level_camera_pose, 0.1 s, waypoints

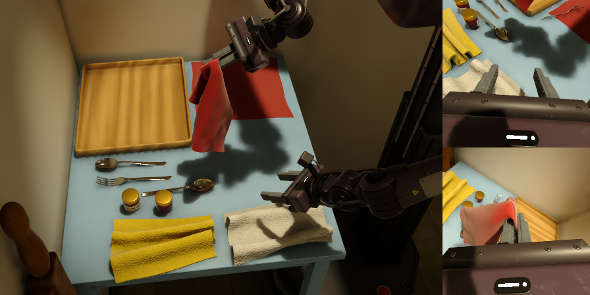R -24 711 863, -85 52 -10, -41 -52 75, 4. L 126 932 695, -64 59 49, 61 -1 80, 60. Base. Camera 1039, 0 75 66, 100 0 0
R494678466415552490459448575004 L531733424436559549561499580060 B500500500

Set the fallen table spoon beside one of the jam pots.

R500677466414551490471469591006 L535733423436554555565499576060
